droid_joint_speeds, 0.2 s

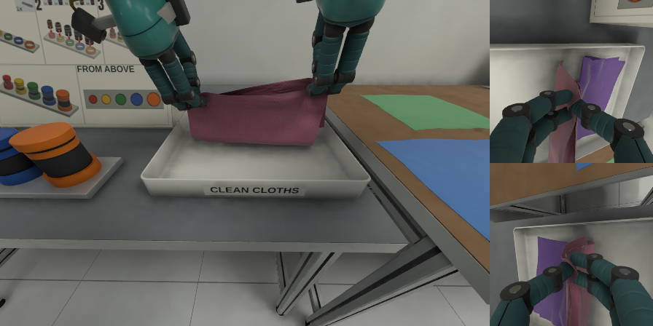R joints 95 50 -71 124 63 -101 -86, 457 -111 130, 42 -16 -89, -91 0 -42, 0, tips 0 -6 144, 12 7 146, -12 6 145. L joints 82 56 -63 124 -122 81 83, 475 85 102, 41 -17 -90, 91 -2 42, 0, tips 0 7 144, 12 -6 145, -12 -4 146. Torso joints 446. Base. Head 0 40. Camera 190 0 196, 77 0 -64, 0 -100 0

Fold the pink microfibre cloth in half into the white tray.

[-0.08, 0.06, 0.02, 0.04, -0.06, 0.11, 0.00, 1.00, 0.000, 0.000, 0.000, 0.000, 0.000, 0.000, 0.000, 0.000, 0.000, 0.06, -0.08, -0.05, -0.03, -0.03, 0.14, 0.06, 1.00, 0.000, 0.000, 0.000, 0.000, 0.000, 0.000, 0.000, 0.000, 0.000, 0.000, 0.000, 0.000, 0.00, 0.00, 0.00]
